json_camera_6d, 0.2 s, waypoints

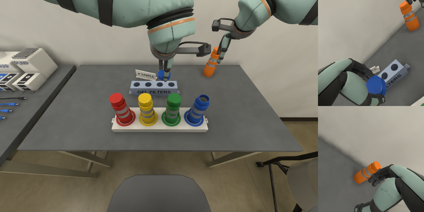R 248 -204 433, 0 59 81, 33 -76 56, 53, tips 13 7 105, 18 72 105, 4 72 105. L 20 -113 369, 0 59 81, 9 81 -59, 36, tips 13 -14 104, 18 -63 105, 3 -63 105. Base. Head 0 43. Camera 441, 0 -59 -81
{"right": {"position": [0.248, -0.204, 0.433], "rotation": [-0.942, -0.271, 0.196, 0.335, -0.761, 0.556], "gripper": 0.053, "thumb": [0.013, 0.007, 0.105], "index": [0.018, 0.072, 0.105], "middle": [0.004, 0.072, 0.105]}, "left": {"position": [0.020, -0.113, 0.369], "rotation": [0.996, -0.067, 0.054, 0.086, 0.805, -0.587], "gripper": 0.036, "thumb": [0.013, -0.014, 0.104], "index": [0.018, -0.063, 0.105], "middle": [0.003, -0.063, 0.105]}, "base": [0.000, 0.000, 0.000], "head": [0.000, 0.751]}

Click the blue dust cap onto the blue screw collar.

{"right": {"position": [0.249, -0.205, 0.434], "rotation": [-0.942, -0.271, 0.198, 0.335, -0.763, 0.553], "gripper": 0.053, "thumb": [0.013, 0.007, 0.105], "index": [0.018, 0.071, 0.105], "middle": [0.004, 0.072, 0.105]}, "left": {"position": [0.066, -0.092, 0.353], "rotation": [1.000, 0.000, -0.003, -0.001, 0.807, -0.590], "gripper": 0.021, "thumb": [0.016, -0.047, 0.094], "index": [0.017, -0.041, 0.098], "middle": [0.004, -0.051, 0.101]}, "base": [0.000, 0.000, 0.000], "head": [0.000, 0.751]}
